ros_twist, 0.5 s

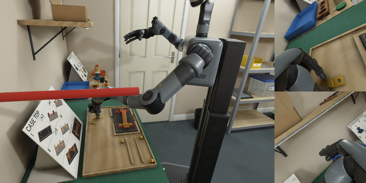R 461 -118 1329, 35 85 -40, 91 -40 -5, 96, tips 17 -13 122, 29 106 123, 6 107 125, -18 107 121. L 638 117 851, -1 1 -100, -74 68 1, 4, tips 17 -31 124, 25 -61 125, 6 -43 75, -13 -40 66. Base. Camera 218 1036 1440, 15 -91 -38, -98 -19 5

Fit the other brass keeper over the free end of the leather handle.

right_twist: {linear: {x: 0.000, y: 0.000, z: 0.000}, angular: {x: 0.00, y: 0.00, z: 0.00}}
right_gripper: {position: 0.096}
right_thumb: {thumb_x: 0.000, thumb_y: 0.000, thumb_z: 0.000}
right_index: {index_x: 0.000, index_y: 0.000, index_z: 0.000}
right_middle: {middle_x: 0.000, middle_y: 0.000, middle_z: 0.000}
right_ring: {ring_x: 0.000, ring_y: 0.000, ring_z: 0.000}
left_twist: {linear: {x: 0.002, y: -0.001, z: -0.004}, angular: {x: 0.00, y: 0.00, z: 0.00}}
left_gripper: {position: 0.004}
left_thumb: {thumb_x: 0.000, thumb_y: 0.000, thumb_z: 0.000}
left_index: {index_x: 0.000, index_y: 0.000, index_z: 0.000}
left_middle: {middle_x: 0.000, middle_y: 0.000, middle_z: 0.000}
left_ring: {ring_x: 0.000, ring_y: 0.000, ring_z: 0.000}
cmd_vel: {linear: {x: 0.000, y: 0.000}, angular: {z: 0.000}}
